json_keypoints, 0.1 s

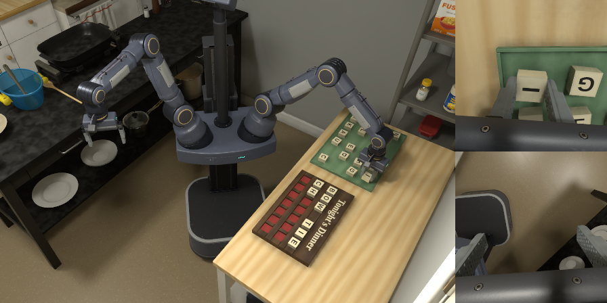R 312 -464 299, 0 0 -100, 0 -100 0, 110. L 399 562 41, 0 0 -100, -76 -65 0, 33. Base. Camera 1422 -132 1338, -69 7 -72, 12 99 -2
{"right": {"points": [311.9, -464.3, 418.9, 311.7, -399.2, 299.0, 311.7, -529.2, 298.9]}, "left": {"points": [399.1, 562.5, 161.5, 379.1, 545.0, 41.5, 419.4, 579.2, 41.4]}, "base": [0.0, 0.0, 0.000]}

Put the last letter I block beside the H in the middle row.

{"right": {"points": [311.6, -464.5, 418.9, 311.5, -399.3, 299.0, 311.5, -529.3, 298.8]}, "left": {"points": [406.8, 538.7, 193.5, 390.2, 524.1, 73.6, 423.7, 552.5, 73.5]}}
